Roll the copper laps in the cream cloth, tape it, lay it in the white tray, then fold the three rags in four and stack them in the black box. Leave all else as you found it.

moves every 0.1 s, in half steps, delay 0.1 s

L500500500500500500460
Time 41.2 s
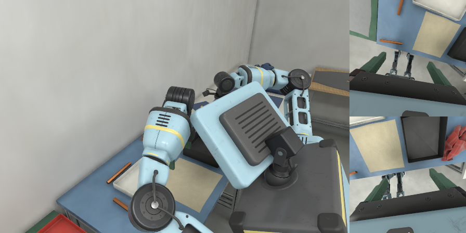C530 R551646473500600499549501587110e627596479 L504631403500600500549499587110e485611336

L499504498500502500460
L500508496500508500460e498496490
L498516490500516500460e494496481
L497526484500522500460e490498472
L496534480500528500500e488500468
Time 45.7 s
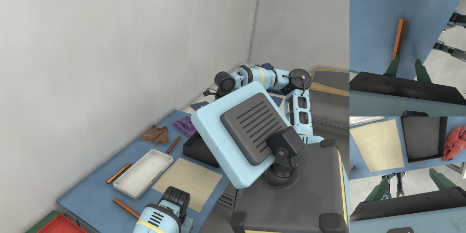C530 R551646473500600499549501587110e627596480 L498703374497600502591503458041e470650301

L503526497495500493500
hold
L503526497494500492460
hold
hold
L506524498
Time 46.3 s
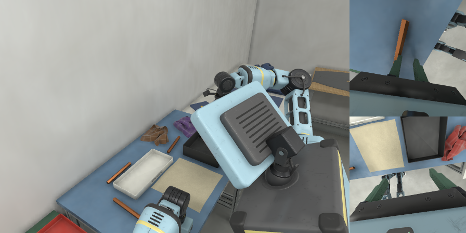C530 R551646473500600499549501587110e627596480 L498704374497600502591503458022e470650301

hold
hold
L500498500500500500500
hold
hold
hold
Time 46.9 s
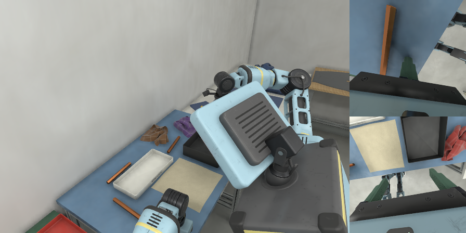C530 R551646473500600499549501587110e627596480 L499707373500600500591500458000e470652302

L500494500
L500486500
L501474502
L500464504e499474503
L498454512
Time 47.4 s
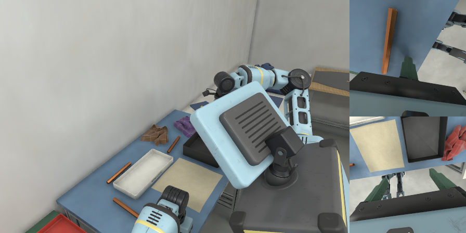C530 R551646473500600499549501587110e627596480 L499702374500600500591500458000e470650302

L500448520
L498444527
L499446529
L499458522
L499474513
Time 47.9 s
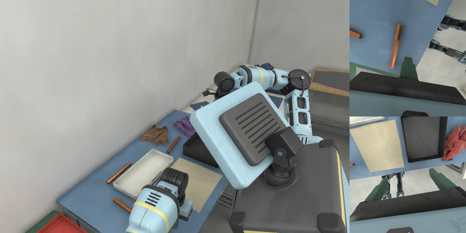C530 R551646473500600499549501587110e627596479 L498688380500600500591500458000e470642307

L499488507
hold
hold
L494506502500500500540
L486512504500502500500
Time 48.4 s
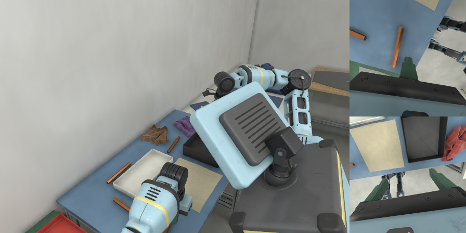C530 R551646473500600499549501587110e627596479 L498686381500600500591500458000e470640310

L477520508500504500500
L470526511500506500500
L468530512500506500500e498514494
L468532512500504500500e498512496
L475532508500504500500
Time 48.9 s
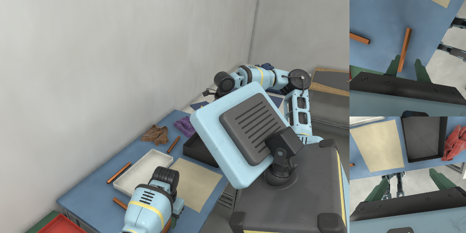C530 R551646473500600499549501587110e627596479 L491692383500600500589500454040e470643309

L485534504
L493536503
L498536501
L502534499
L502530499
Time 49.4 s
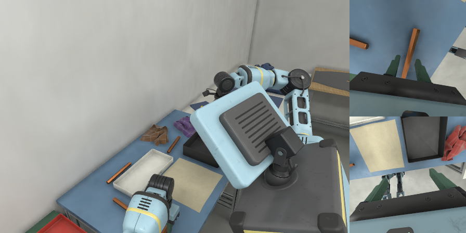C530 R551646473500600499549501587110e627596480 L488702384500600499588499453040e470648309

L500524500
L500516500
hold
L500502500
hold
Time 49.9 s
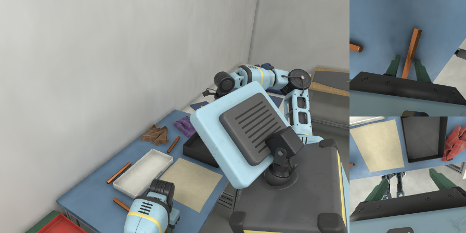C530 R551646473500600499549501587110e627596480 L488707384500600500588500453040e470651309

hold
L500500500502500499472
hold
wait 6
L500496500
L500490500
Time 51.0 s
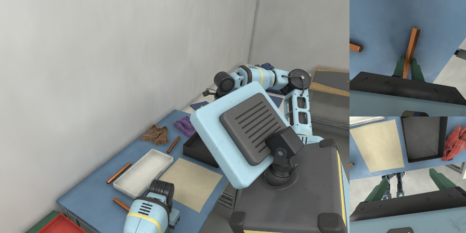C530 R551646473500600499549501587110e627596480 L488707384501600500588500453018e470652309

L500478500
L501470502
L506460504e501474506
L511456506e502472514
L518456507e502474514
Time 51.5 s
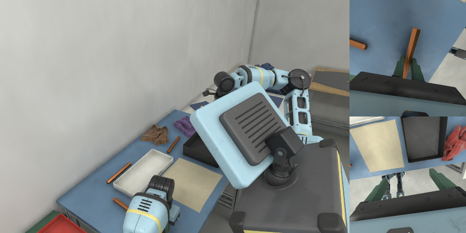C530 R551646473500600499549501587110e627596480 L489701385501600500588500453018e470648309

L519458509
L515466509
L511480504
L505490502
hold
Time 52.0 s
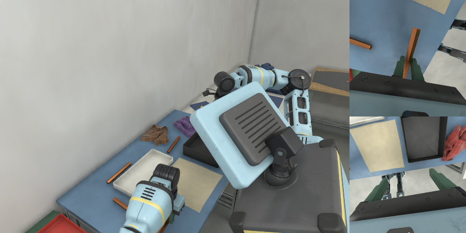C530 R551646473500600499549501587110e627596479 L493691387501600500588500453018e470643313

hold
hold
L494498502498496501500
L486498504498490501500
L479498507501482502500
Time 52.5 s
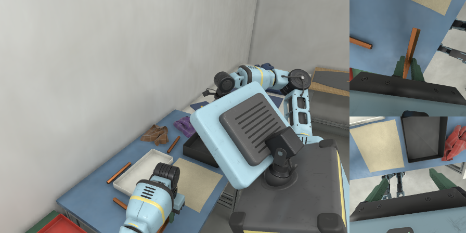C530 R551646473500600499549501587110e627596479 L492691387500600500589499455018e470643313

L472498510501474502500
L466498512500468500500
L466500512500468500500
L466500512500468500500
L465500511500468500500
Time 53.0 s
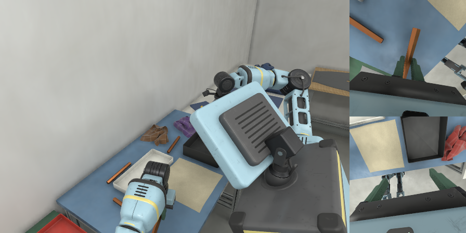C530 R551646473500600499549501587110e627596479 L484691390500600500598500480018e470643314

L465498511500468500500
L464498513501468502500e501494508
L464500513501468502500e501494508
L464500513500468500500e501498508
L466498512500468500500e502494510
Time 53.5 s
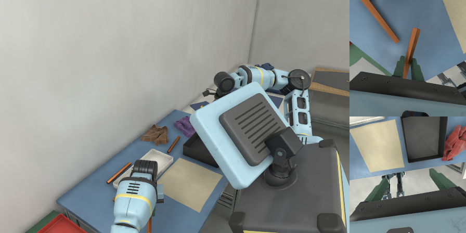C530 R551646473500600499550501587110e627596479 L474692393500600500599500511018e471643316

L466498512501468502500
L466498512501468502500
L465500511500468500500
L464500511500468500500
L464498511500468500500
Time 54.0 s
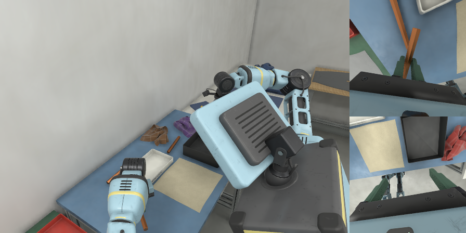C530 R551646473500600499549501587110e627596480 L464692396500600500591500541018e471642319

L464498513500466500500
L466498512501468502500
L466500512501468502500
L464500513500468500500
L464500513500470500500
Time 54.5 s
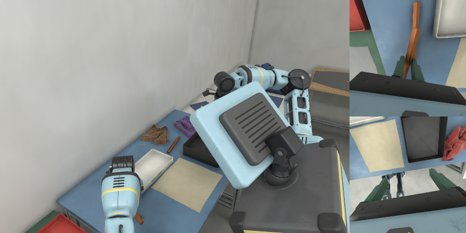C530 R551646473500600499549501587110e627596480 L454692400500600500574500567018e472643324

L467502514501474502500
L469512518501480502500
L471518519500488500500
L479518516500494500500e507502527
L488512512
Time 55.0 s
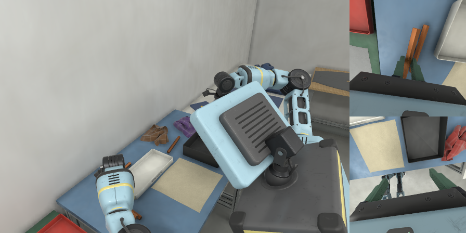C530 R551646473500600499549501587110e627596479 L446695404500600500560500580018e474645331

L494502507
hold
L500498500
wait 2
L499502498
L497508499
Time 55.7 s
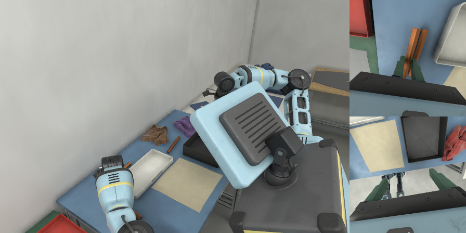C530 R551646473500600499549501587110e627596479 L444697405500600500560500580018e474645334

L495514498
L495520498
L495522498
L497524497
L499522498
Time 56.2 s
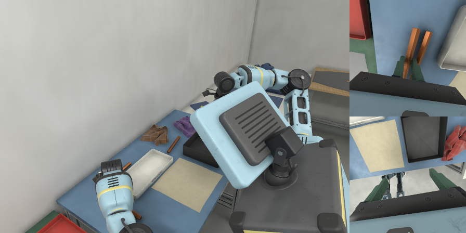C530 R551646473500600499549501587110e627596480 L443702404500600500560500580018e474647334

L500520500
L500514500
L500508500
hold
hold
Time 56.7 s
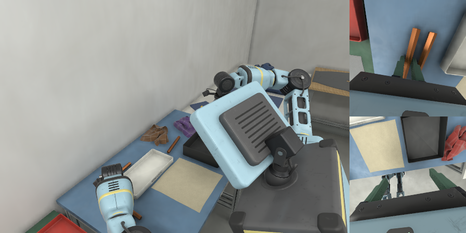C530 R551646473500600499549501587110e627596480 L443707404500600500560500580018e474650333

L503498501
hold
L500500500500500500510
L500500500500500500506
hold
hold
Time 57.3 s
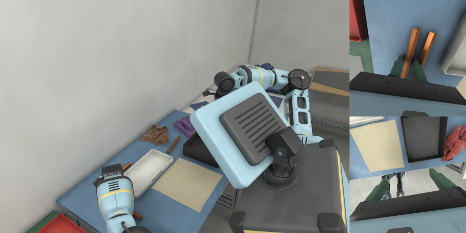C530 R551646473500600499549501587110e627596480 L443707404500600500560500580028e474650333

hold
hold
hold
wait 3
L500494500
L500486500
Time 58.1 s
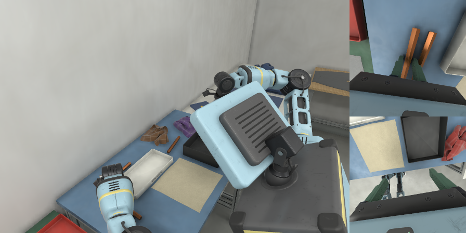C530 R551646473500600499549501587110e627596480 L443707404500600500560500580024e474650333

L500480500
L499476498
L499478498
L500484500
hold
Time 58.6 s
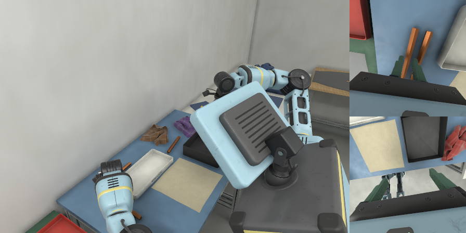C530 R551646473500600499549501587110e627596480 L443701404500600500560500580024e474648333

hold
hold
L503500503500500500540
L507498506500500500540
L510498509500500500540
L511498510500500500530
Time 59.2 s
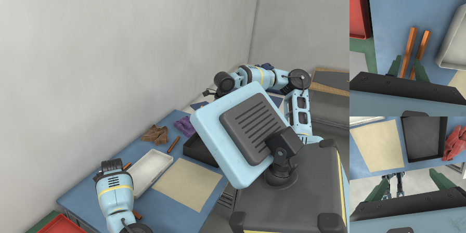C530 R551646473500600499549501587110e627596479 L444700405500600500560500580042e474647334

L511504510
L509510507e501498506
L506520504
L501526502
L500526500
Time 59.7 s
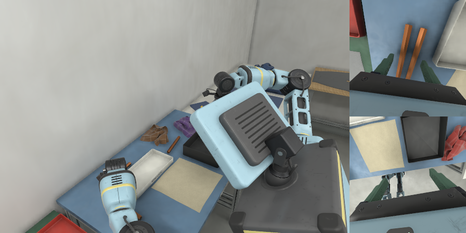C530 R551646473500600499550501587110e627596480 L446702407500600500560500580072e475648335

L500518500
hold
hold
L500500500
hold
L500500500500500500460
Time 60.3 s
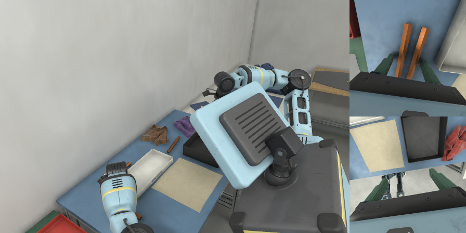C530 R551646473500600499549501587110e627596479 L446706407500600500560500580072e475650335

L500500500500500500460
L500500500500500500460
hold
hold
hold
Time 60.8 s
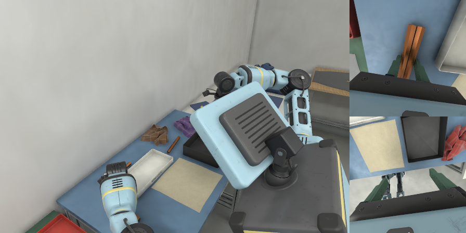C530 R551646473500600499549501587110e627596479 L446706407500600500560500580035e475650335

hold
hold
L499500498500500500505
hold
hold
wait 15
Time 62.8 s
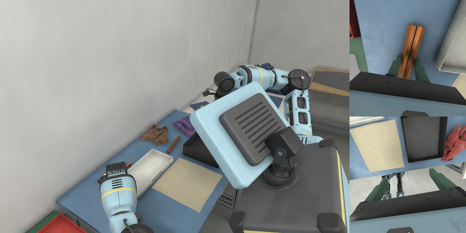C530 R551646473500600499549501587110e627596479 L446706407500600500560500580035e475650335

hold
hold
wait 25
L500496500
L500492500
L500488500
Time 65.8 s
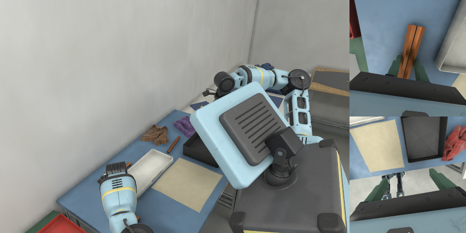C530 R551646473500600499549501587110e627596479 L446706407500600500560500580035e475650335

L501488502
L501484502
L501484502
L500488500
hold
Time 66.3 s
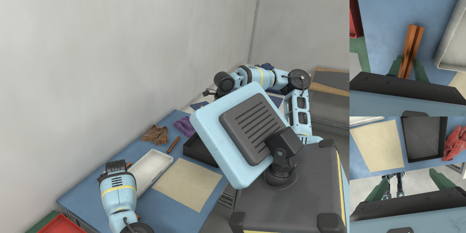C530 R551646473500600499549501587110e627596479 L446704407500600500560500580033e475649335

hold
hold
L507494497500502500504
L517494493500506500500
L530494485500510500500
L542494477500512500500
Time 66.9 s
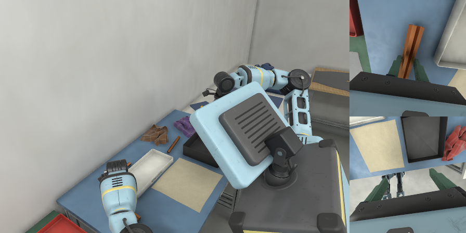C530 R551646473500600499549501587110e627596479 L448703407500600500562500579033e474648333

L552492473500518500500e488490462
L557492471499520498500e490490461
L557492475499522498500e493490468
L553494481500524500500e495498478
L544494490500526500500e497500488
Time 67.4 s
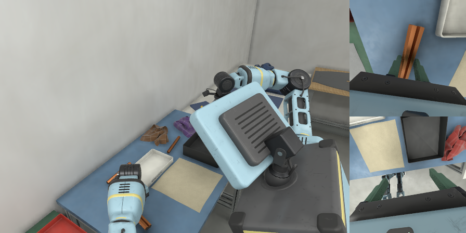C530 R551646473500600499549501587110e627596479 L461702400500600500574500567033e471647323

L536498498499528498500e499500498
L530496504499528498500e502494504
L531496506500530500500e502494510
L531496506500530500500e501500508
L529496507500530500500
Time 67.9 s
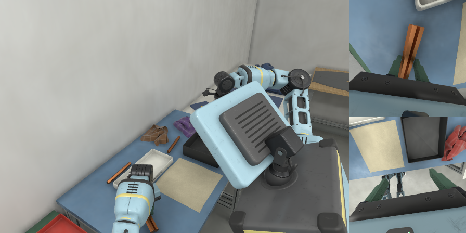C530 R551646473500600499549501587110e627596479 L471702400500600500589500545033e471647322

L529496507500530500500
L529496507500530500500
L528496505500530500500
L528496505500528500500
L529498507500528500500
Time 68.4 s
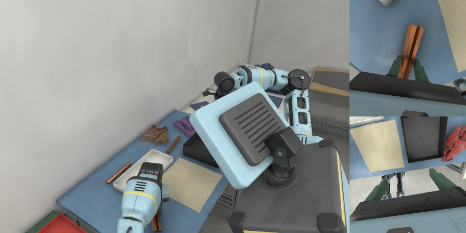C530 R551646473500600499549501587110e627596479 L479702402500600500598500518033e472647324

L528498510500530500500
L530496515500530500500
L531496521500530500500e508494529
L532496530500530500500e511490536
L533496536500528500500
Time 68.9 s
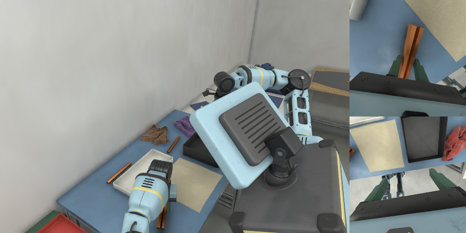C530 R551646473500600499549501587110e627596479 L488702405500600500599500489033e473648329

L537496541500528500500
L536496543500530500500
L536496543500530500500
L535496541500528500500
L531496537500526500500
